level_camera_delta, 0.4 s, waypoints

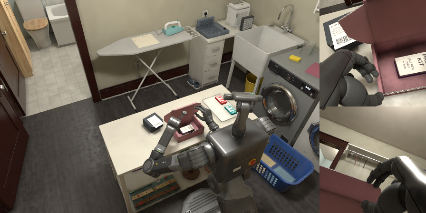R 233 1186 1222, -66 16 73, 1 -98 22, 31, tips 15 24 125, 24 71 125, 6 70 125, -10 40 65, -21 39 58. L 96 1288 1121, 42 91 5, 58 -23 -79, 27, tips 15 -27 124, 24 -71 126, 6 -66 125, -10 -40 66, -21 -39 59. Base. Camera 2209, -2 68 73, 100 2 0

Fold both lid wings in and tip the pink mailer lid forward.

R554505534444487504499t500500500i500499500m500500499r500500500l500500501 L430411557549491494498t500500500i500505500m500501500r500500500l500500500 B500500500
